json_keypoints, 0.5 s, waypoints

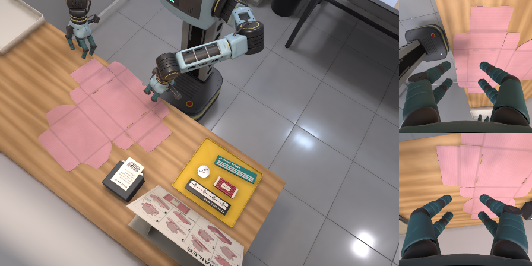R 556 -182 204, 29 4 -96, 9 99 7, 48, tips 19 -32 131, 19 33 131, -19 33 131, -19 -33 131. L 522 183 214, -3 -23 -97, 98 -17 1, 49, tips 19 32 131, 19 -33 132, -19 -33 132, -19 33 131. Base. Camera 972 566 1215, -37 -14 -92, -57 82 10
{"right": {"points": [521.1, -187.2, 319.1, 552.6, -216.2, 201.9, 558.8, -148.3, 206.7], "thumb": [18.6, -31.8, 131.3], "index": [18.6, 32.7, 131.4], "middle": [-18.6, 32.7, 131.4], "ring": [-18.6, -32.7, 131.4]}, "left": {"points": [525.2, 210.5, 330.5, 555.8, 176.6, 214.3, 487.3, 188.5, 213.5], "thumb": [18.6, 32.5, 131.4], "index": [18.6, -33.2, 131.5], "middle": [-18.6, -33.2, 131.5], "ring": [-18.6, 33.3, 131.5]}, "base": [0.0, 0.0, 0.000]}

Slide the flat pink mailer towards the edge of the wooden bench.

{"right": {"points": [549.4, -198.3, 268.9, 599.1, -223.9, 157.9, 607.3, -159.9, 165.8], "thumb": [18.6, -30.8, 131.2], "index": [18.6, 30.7, 131.4], "middle": [-18.6, 30.7, 131.4], "ring": [-18.6, -30.7, 131.4]}, "left": {"points": [579.3, 223.7, 272.6, 640.0, 193.7, 168.4, 585.5, 158.3, 167.1], "thumb": [18.6, 30.5, 130.4], "index": [18.6, -31.2, 130.5], "middle": [-18.6, -31.2, 130.5], "ring": [-18.6, 30.1, 130.6]}, "base": [0.1, 0.1, 0.000]}
